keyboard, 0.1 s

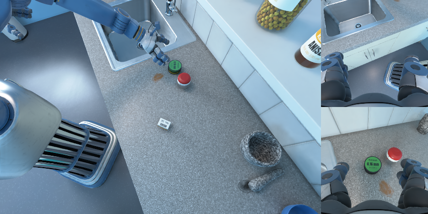R 4 550 507, 80 58 -15, -9 -12 -99, 101, tips 0 -63 116, 15 61 118, -16 61 117. L -632 480 614, 74 67 5, 7 0 -100, 115, tips 0 72 116, 15 -71 117, -15 -71 117. Camera 674, -2 92 38, 100 3 0

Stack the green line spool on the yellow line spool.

R> a5 r4 w1
